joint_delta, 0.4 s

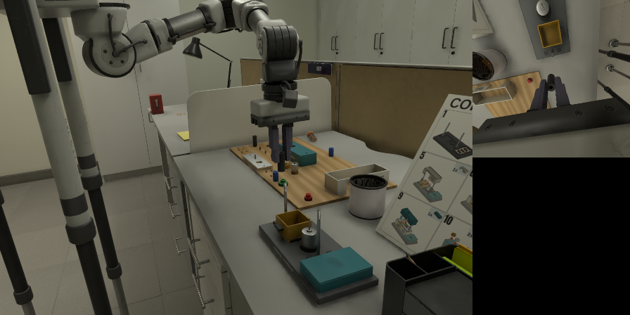R joints -15 106 100 119 80 74 -11, 551 -287 154, 0 1 -100, -100 0 0, 15. Torso joints 651. Base. Camera 263 -887 382, 28 90 -32, 94 -32 -7

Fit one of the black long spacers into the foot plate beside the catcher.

R570493503461498505469497 B500500500
